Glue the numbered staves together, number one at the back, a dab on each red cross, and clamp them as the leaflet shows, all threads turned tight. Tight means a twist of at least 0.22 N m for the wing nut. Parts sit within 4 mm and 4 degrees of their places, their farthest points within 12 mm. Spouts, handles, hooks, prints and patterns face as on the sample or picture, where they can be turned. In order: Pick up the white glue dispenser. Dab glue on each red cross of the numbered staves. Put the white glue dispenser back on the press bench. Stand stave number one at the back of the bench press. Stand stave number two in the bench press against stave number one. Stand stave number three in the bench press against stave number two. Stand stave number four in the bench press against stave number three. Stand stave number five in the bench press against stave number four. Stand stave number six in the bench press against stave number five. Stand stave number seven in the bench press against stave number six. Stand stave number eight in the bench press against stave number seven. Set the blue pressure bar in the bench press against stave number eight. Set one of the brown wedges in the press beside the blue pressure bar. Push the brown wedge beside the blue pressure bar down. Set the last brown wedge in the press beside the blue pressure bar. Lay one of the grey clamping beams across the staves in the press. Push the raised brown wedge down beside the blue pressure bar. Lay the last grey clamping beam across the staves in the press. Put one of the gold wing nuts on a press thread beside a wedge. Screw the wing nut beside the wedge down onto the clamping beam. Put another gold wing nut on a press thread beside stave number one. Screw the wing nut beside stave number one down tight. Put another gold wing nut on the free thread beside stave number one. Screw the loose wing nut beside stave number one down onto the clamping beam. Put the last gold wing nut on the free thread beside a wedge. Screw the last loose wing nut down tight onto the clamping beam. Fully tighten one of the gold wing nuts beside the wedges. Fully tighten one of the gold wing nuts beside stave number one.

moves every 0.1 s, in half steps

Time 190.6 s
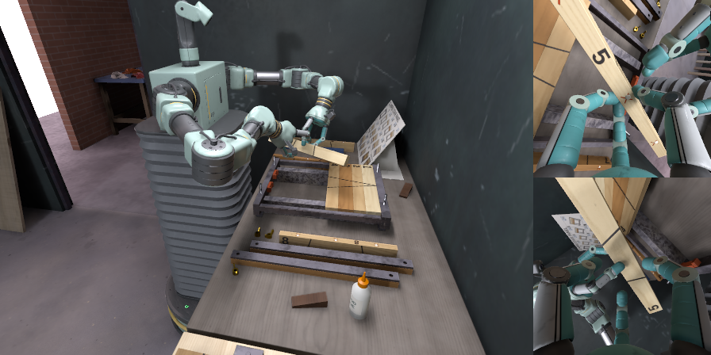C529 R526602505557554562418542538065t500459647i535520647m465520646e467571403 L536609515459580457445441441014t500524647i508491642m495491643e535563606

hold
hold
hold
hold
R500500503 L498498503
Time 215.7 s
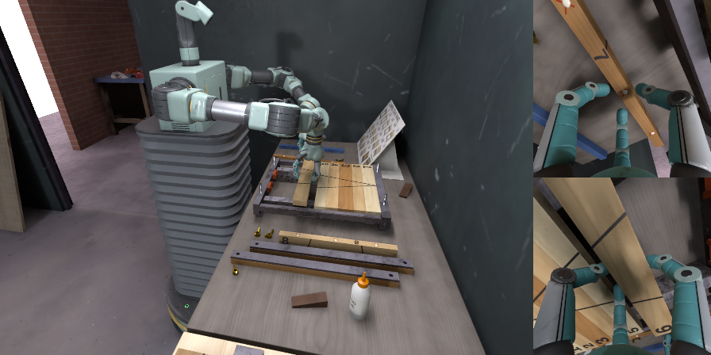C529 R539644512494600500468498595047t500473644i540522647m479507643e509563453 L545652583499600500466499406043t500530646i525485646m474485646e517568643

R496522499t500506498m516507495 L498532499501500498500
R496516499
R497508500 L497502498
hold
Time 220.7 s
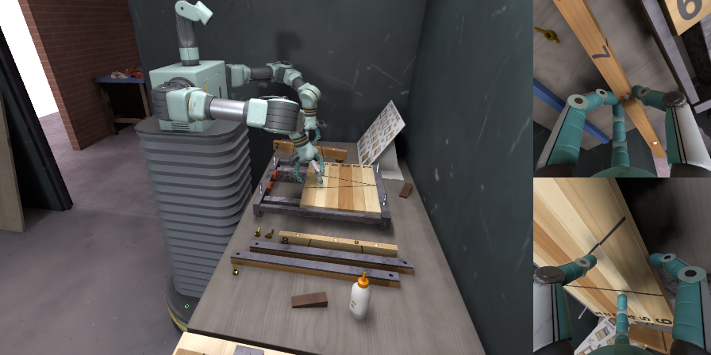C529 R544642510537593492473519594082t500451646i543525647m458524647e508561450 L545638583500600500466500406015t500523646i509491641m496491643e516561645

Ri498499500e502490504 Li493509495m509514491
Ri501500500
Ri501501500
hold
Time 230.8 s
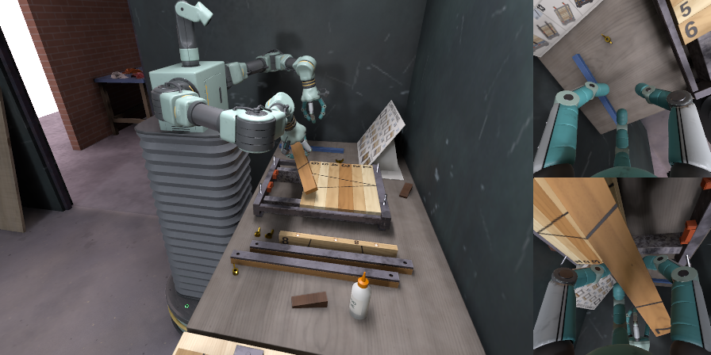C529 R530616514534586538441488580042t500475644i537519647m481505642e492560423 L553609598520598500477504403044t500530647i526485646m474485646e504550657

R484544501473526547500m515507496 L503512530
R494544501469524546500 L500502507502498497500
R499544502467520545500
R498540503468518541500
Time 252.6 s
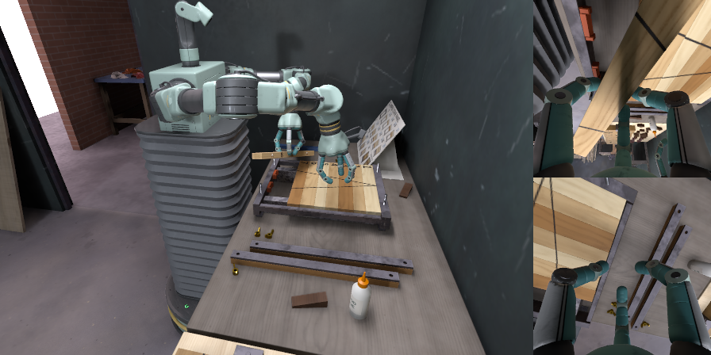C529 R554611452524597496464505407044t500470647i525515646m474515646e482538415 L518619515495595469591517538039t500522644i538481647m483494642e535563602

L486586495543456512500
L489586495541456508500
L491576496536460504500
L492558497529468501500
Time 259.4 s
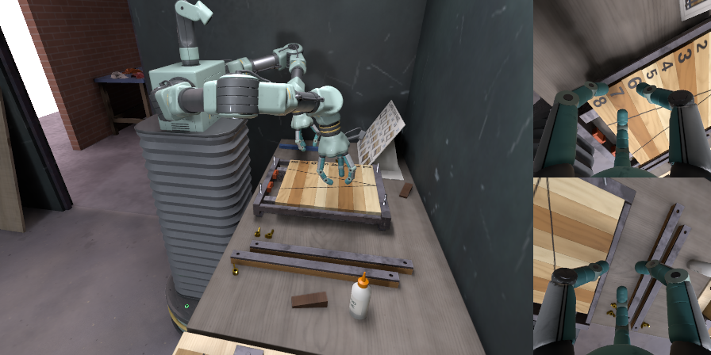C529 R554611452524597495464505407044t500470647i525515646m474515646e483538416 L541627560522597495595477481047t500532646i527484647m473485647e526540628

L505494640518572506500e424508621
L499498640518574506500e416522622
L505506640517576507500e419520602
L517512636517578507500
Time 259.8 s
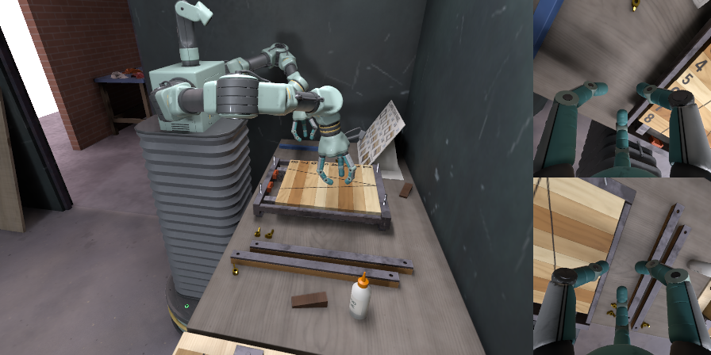C529 R554611452524597495464505407044t500470647i525515646m474515646e483538416 L542627587516599496576485437048t500532647i527484647m472484647e510542650

L531522631516580509500
L537528629514580508500
L538536624512578507500e462530535
L537544619510576507500e473548527
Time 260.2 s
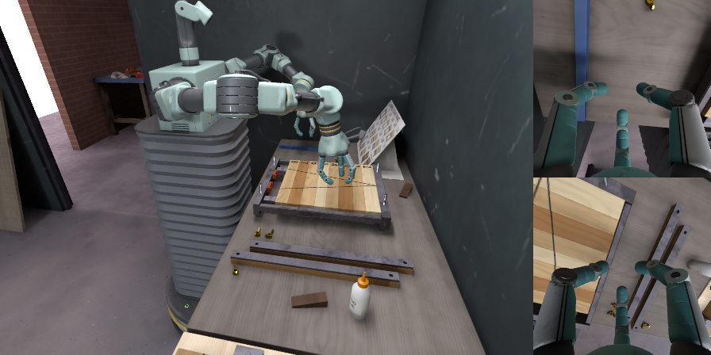C529 R554611452524597495464504407044t500470647i525515646m474515646e483538416 L548633612509600498537495407048t500532647i527484647m472484647e499545660

L534560614509578509500e489560515
L533572608509578509500e501560506
L525576585507570508500e516546492
L518568557505558506500e526532482
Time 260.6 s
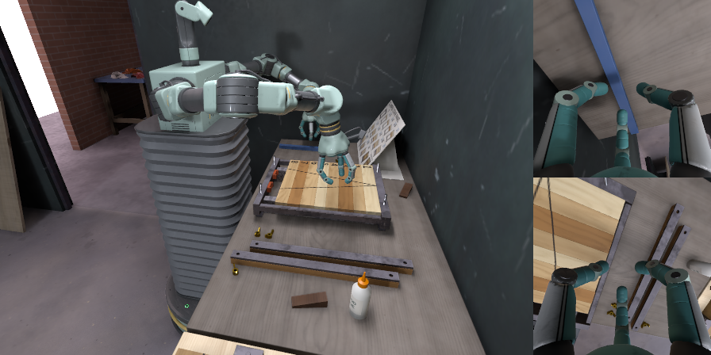C529 R554611453524597495464504407044t500470647i525515646m474515646e483538416 L554646632502600499489499401048t500532647i527484647m472484647e497555663

L509544529502536504500e520520483
L500518510502516501500
hold
hold
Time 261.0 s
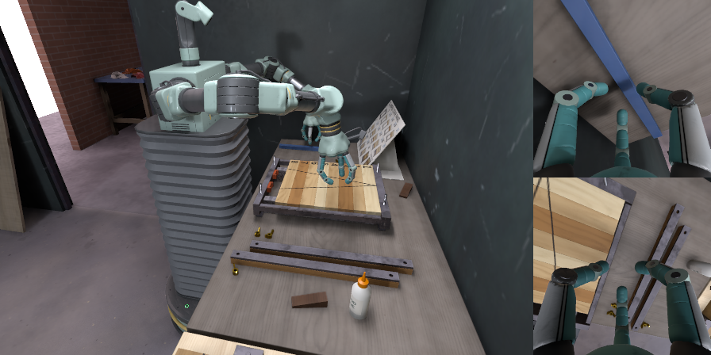C529 R554611453524597495464504407044t500470647i525515646m474515646e483538416 L556652636500600500474500404048t500532647i527484647m472484647e499558661

hold
L498496499
hold
L500496497
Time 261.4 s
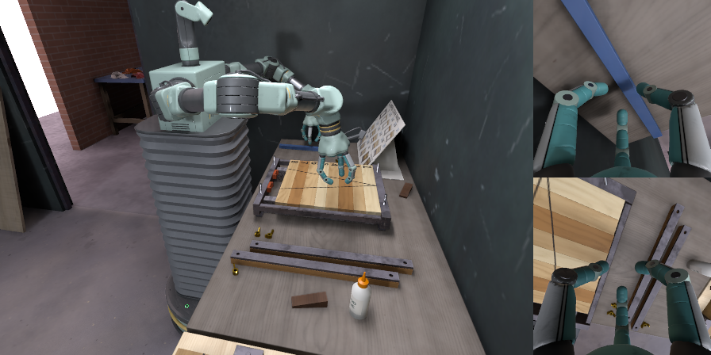C529 R554611453524597495464504407044t500470647i525515646m474515646e483538416 L556652636500600500474500404048t500532647i527484647m472484647e499558661

L498496496
L498496496
hold
hold
hold
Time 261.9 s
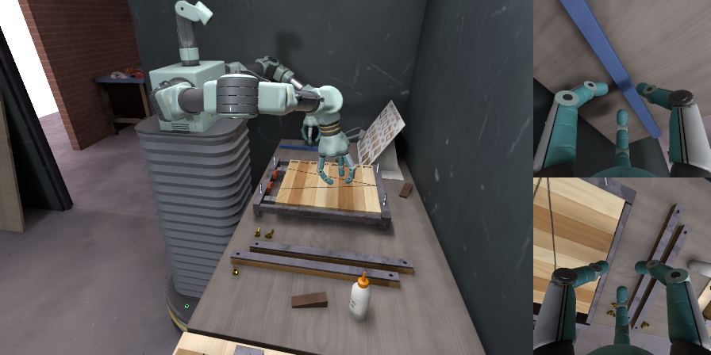C529 R554611453524597495464504407044t500470647i525515646m474515646e483538416 L556652636500600500474500404048t500532647i527484647m472484647e499558661

L498516496
L496534495
L496544495
L497538498
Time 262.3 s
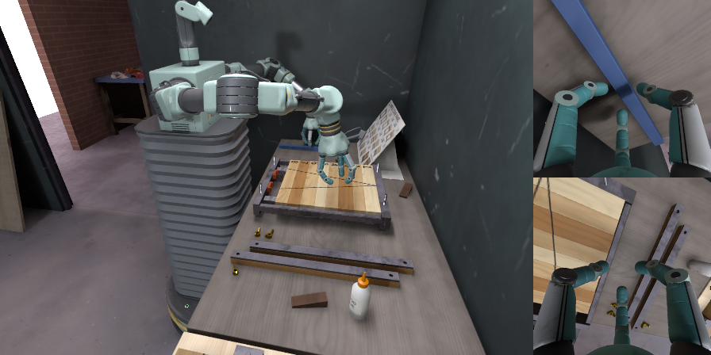C529 R554611453524597495464504407044t500470647i525515646m474515646e483538416 L556657635500600500474500404048t500532647i527484647m472484647e501560660

L498524499
hold
hold
hold
hold
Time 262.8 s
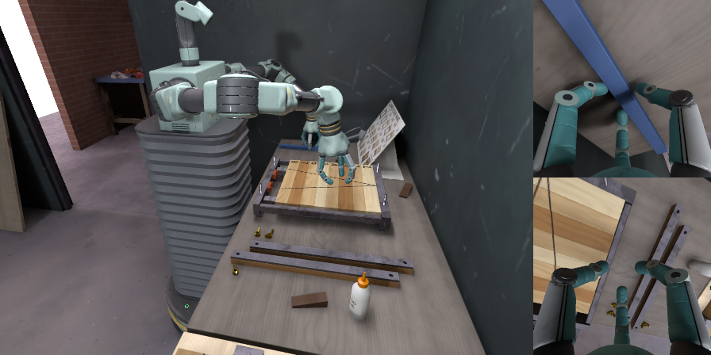C529 R554611453524597495464504407044t500470647i525515646m474515646e483538416 L556661635500600500474500404048t500532647i527484647m472484647e502562659

hold
Lt500495500i495503500m505502500
hold
Lt500495500i495503500m505503500
Lt500495500i495503499m504503500
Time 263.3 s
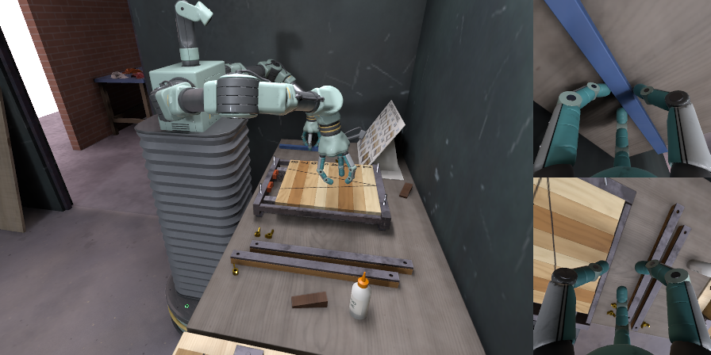C529 R554611453524597495464504407044t500470647i525515646m474515646e483538416 L556661635500600500474500404038t500527647i523486647m477486647e502562659

Lt500495500i495503499m504503500
Lt500501500i498502500m505503500
Lt500501500i500501500m505503500
Lm505504499
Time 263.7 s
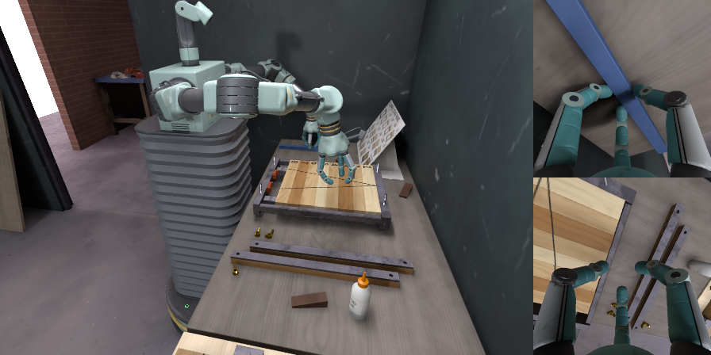C529 R554611453524597495464504407044t500470647i525515646m474515646e483538416 L556661635500600500474500404034t500527647i521488647m481488647e502562659

Lm505504499
Lm505504499
Lm503503499
Lt500493498i493504497m506505497
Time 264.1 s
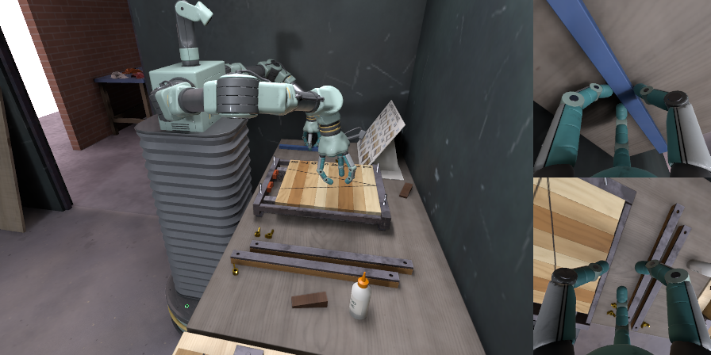C529 R554611453524597495464504407044t500470647i525515646m474515646e483538416 L556661635500600500474500404031t500528647i521488647m484490647e502562659

Lt500487495i487508494m511508493
Lt500484494i483510492m515510491
L497490498i489508494m512511492
L497478498t500483493i494508496m507511494
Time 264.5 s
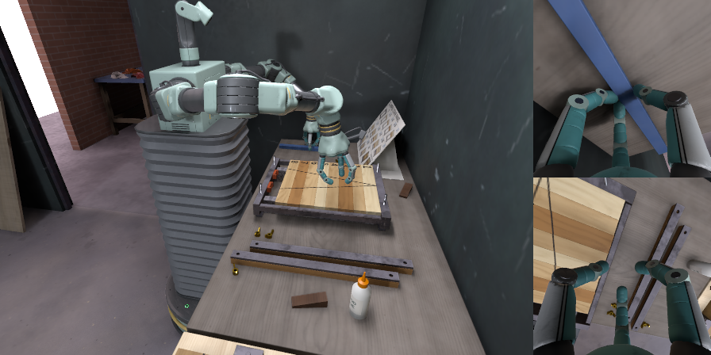C529 R554611453524597495464504407044t500470647i525515646m474515646e483538416 L556660635500600500474500404019t500526647i510491643m492490643e502562659

L498462499t500485494i494508496m508510494
L498448499
L497432498
L496416499
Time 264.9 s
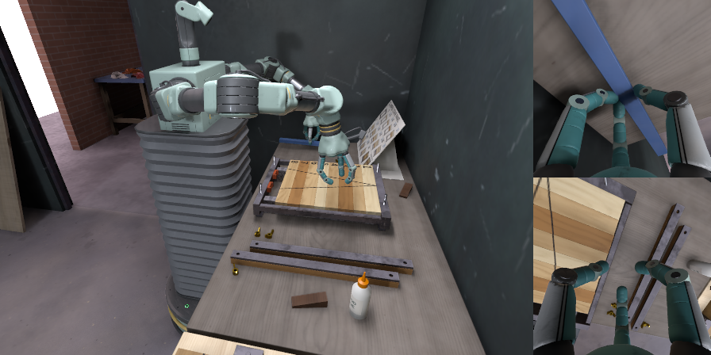C529 R554611453524597495464504407044t500470647i525515646m474515646e483538416 L556651635500600500474500404018t500526647i509491643m493491643e499558661

L497424498
L497454498m505510495
hold
hold
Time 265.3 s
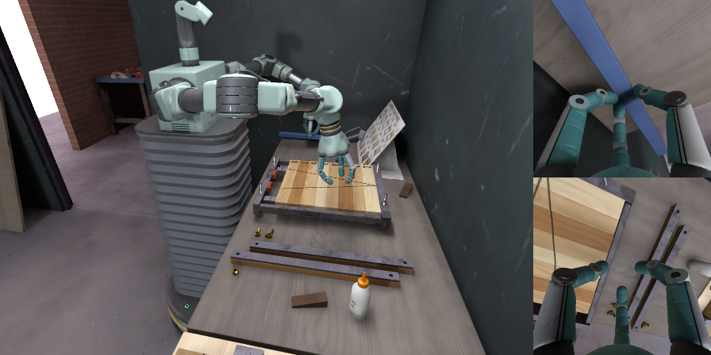C529 R554611453524597495464504407044t500470647i525515646m474515646e483538416 L556643635500600500474500404018t500526647i509491643m493491643e497555663

hold
hold
hold
L496496499
hold
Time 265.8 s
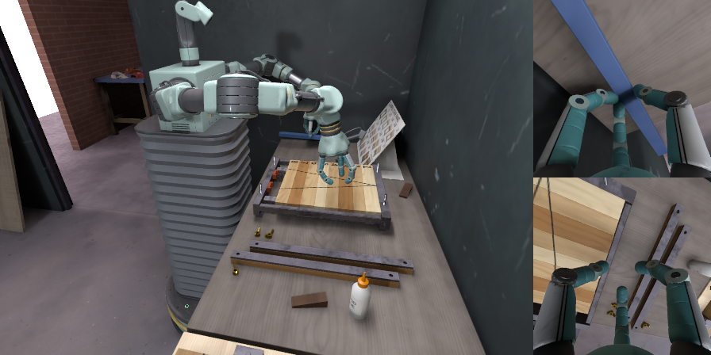C529 R554611453524597495464504407044t500470647i525515646m474515646e483538416 L556643635500600500474500404018t500526647i509491643m493491643e497555663

hold
hold
B496500500
Lm504511496 B486498500
B475497499
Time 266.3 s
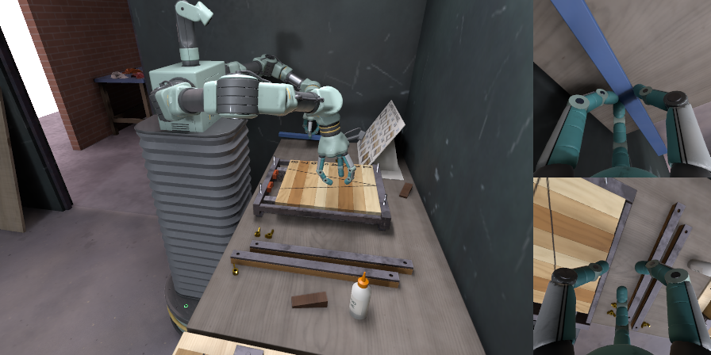C529 R553612453523597495464504407044t500470647i525515646m474515646e480538416 L554644636499600500474500404018t500526647i509491643m493491643e494555663

B473497499
B483498500
hold
Li496509496
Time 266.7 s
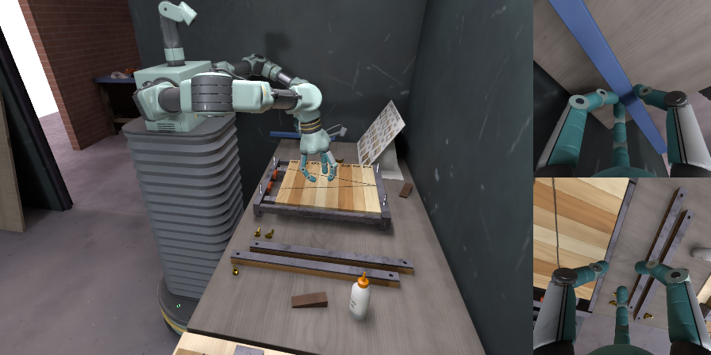C529 R541609454525597495464505407044t500470647i525515646m474515646e473538417 L543642637501600500474500403018t500526647i509491643m493491643e487555664

hold
hold
hold
hold
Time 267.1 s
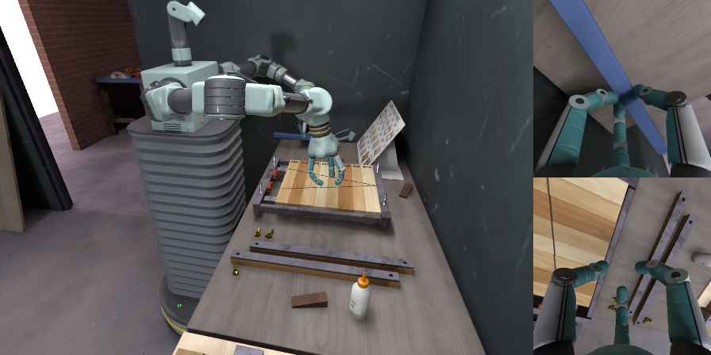C529 R546612453523597495464504407044t500470647i525515646m474515646e473538417 L548644636499600500474500404018t500526647i509491643m493491643e488555664

hold
Lm504512495
hold
hold
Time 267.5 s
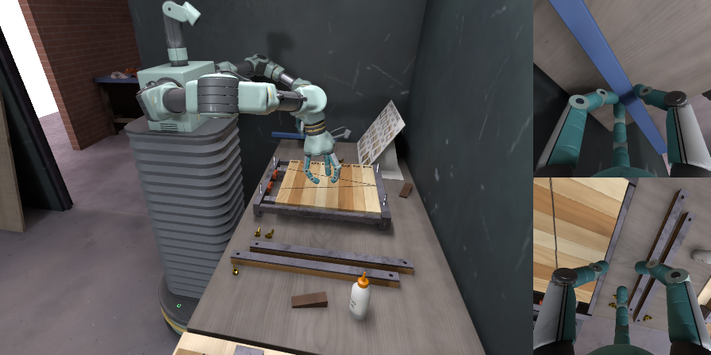C529 R544611453524597495464504407044t500470647i525515646m474515646e473538417 L545643636500600500474500404018t500526647i509491643m493491643e487555664

hold
R485496467507528500500t500494500i506503500m495503500 L515474459500516497500
R473496436514556501500 L530454418499532494500
R466500411518574503500 L534444379499542492500
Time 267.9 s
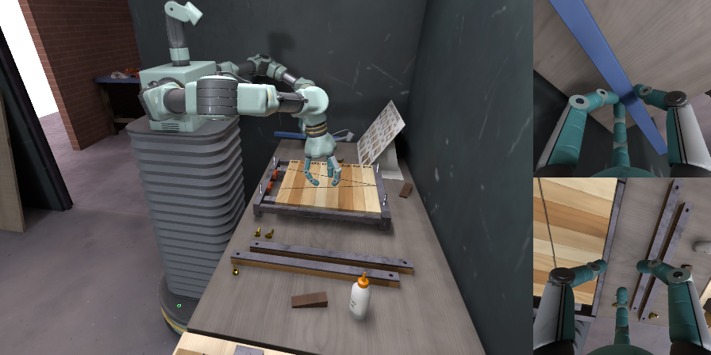C529 R543611449523597495449508414052t500465647i529517646m471516646e470539414 L549640630501600500465500406018t500527647i509491643m493491643e491554661

R467506409519578504500 L521454369500544493500
R470508412518578503500 L505464365500544493500
R470510416516578505500 L493472366500544493500i497509496m503512495
R470514419515576503500 L483476367501542491500
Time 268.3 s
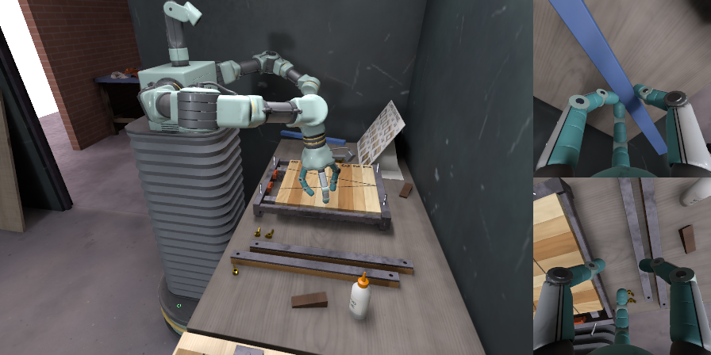C529 R537613432518598497414514451056t500464647i531518646m469517646e462543407 L552633605506600499440503420018t500527647i509491643m493491643e501550652

R470518419514578505500 L478480367501544491500e556482434
R470524419512578504500 L471484367501544491500e556482427
R470530419512578504500 L465488368500544493500e556480417
R471538422512578504500 L459492369503542492500e554488413
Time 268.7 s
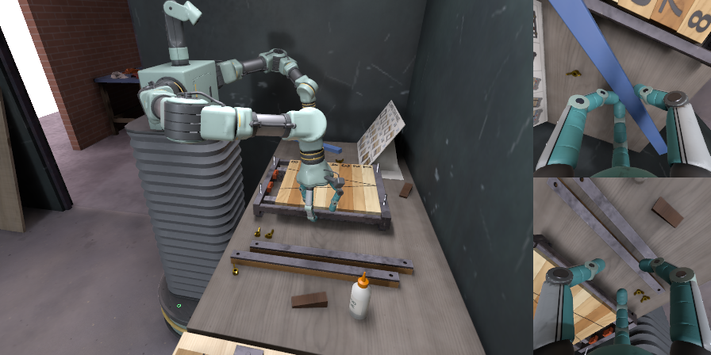C529 R532618416514599497401514501056t500464647i531518646m469518646e456547402 L548631580511599498420508441018t500527647i509491643m493491643e511546639

R473540426511578505500 L455492371503542492500e551492406
R475544430509578504500 L453494371503542492500
R476550435508578506500 L448498375503544492500
R476554438508578506500 L441502378504544491500t500484493i498509497m503512496
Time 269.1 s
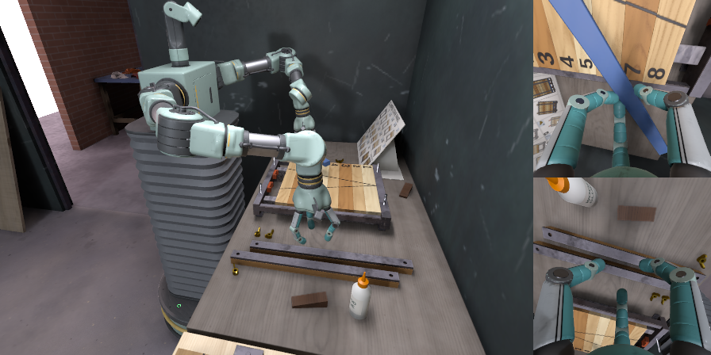C529 R527627402509600499414508551056t500464647i531518646m469518646e452553400 L540630555515599497407514465018t500527647i509491642m493491643e520545621

R478558442506578505500 L437504380506542492500
R480564446505578506500 L430508385506542492500
R482568450504578505500 L424510387506542492500
R485570457504578505500 L414516398506542492500
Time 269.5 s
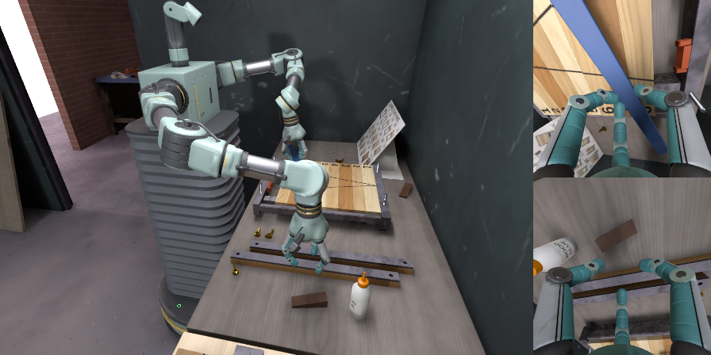C529 R524640391504600500451502587056t500464647i531518646m469518646e454561401 L528632532520598497402520493018t500527647i509492643m493492643e526544597

R484570461502576507500 L408520408506542492500
R485562469501566506500 L411522435506536492500
R489550477499552504500 L423518459505528494500
R493528490499532502500 L450512483502516497500
